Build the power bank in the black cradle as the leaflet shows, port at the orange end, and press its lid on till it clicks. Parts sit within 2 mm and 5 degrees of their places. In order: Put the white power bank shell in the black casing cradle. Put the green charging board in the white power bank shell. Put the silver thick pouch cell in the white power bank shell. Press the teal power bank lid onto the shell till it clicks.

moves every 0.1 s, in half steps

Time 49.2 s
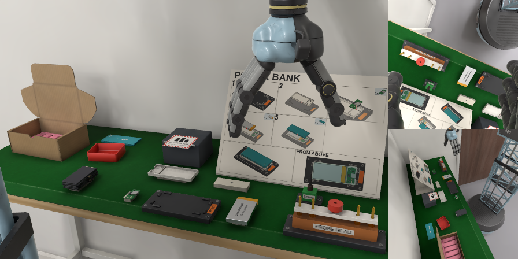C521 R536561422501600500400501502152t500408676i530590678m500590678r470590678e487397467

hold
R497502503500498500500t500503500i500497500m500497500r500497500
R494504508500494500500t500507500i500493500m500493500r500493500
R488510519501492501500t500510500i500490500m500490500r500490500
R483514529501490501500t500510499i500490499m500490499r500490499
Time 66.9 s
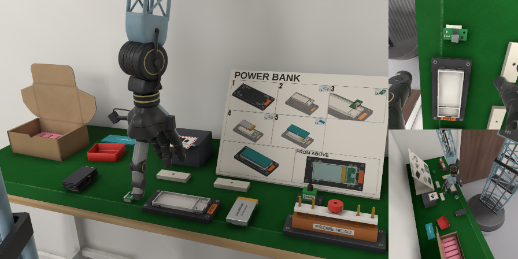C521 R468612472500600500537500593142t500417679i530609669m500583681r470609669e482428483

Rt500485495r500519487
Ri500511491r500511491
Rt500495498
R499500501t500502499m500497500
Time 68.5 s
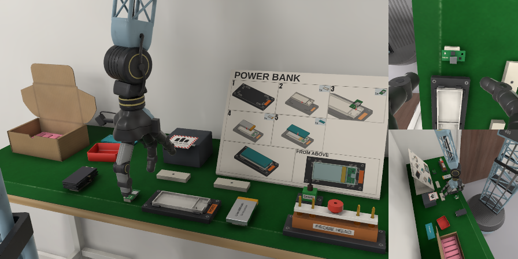C521 R459615476500600500538500592093t500436676i530624657m500552677r470624657e476431489

R485508508t500509500m500488493
R487506506t500509500m500488488
R488508505t500510500m500489485
R491508505t500509500m500490489
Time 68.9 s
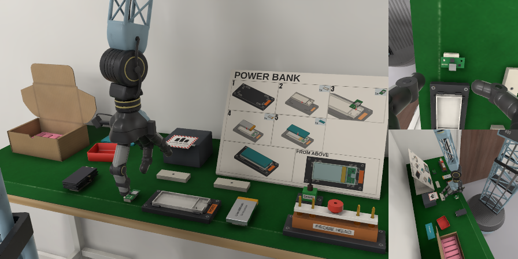C521 R456616478500600500538500592067t500446676i530624657m500536664r470624657e473433490

R493508504t500510496m500490494
R491508502t500510491m500490498
R493508501t500511487m500494500
R493508501t500511485m500495500
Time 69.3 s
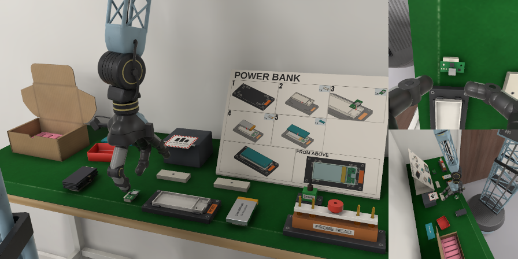C521 R455618478500600500538500593043t500459666i530624657m500526660r470624657e472435492

R496508501t500510490m500495500
R496508501t500509494
R499508501t500507499
R499508501t500506500m500499500
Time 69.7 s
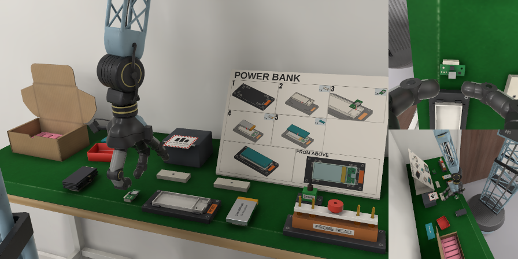C521 R454620479500600500538500593029t500470657i530624657m500521660r470624657e472436492

R500508500t500505501
R500508500t500501500m500499500
R500506500t500503499i500498502m500495498r500498502
R500506500t500501500i500500499m500501500r500501500
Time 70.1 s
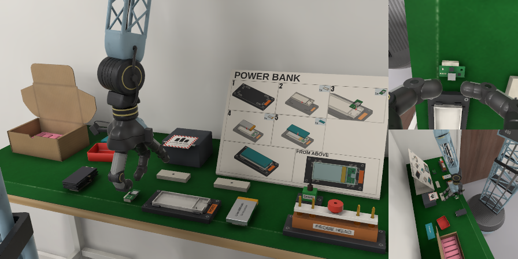C521 R454621479500600500538500593023t500473657i530624658m500519659r470624657e472438492

R499506499i500500499m500501500
R499506499t500503501i500501499
R500504500t500503500
hold
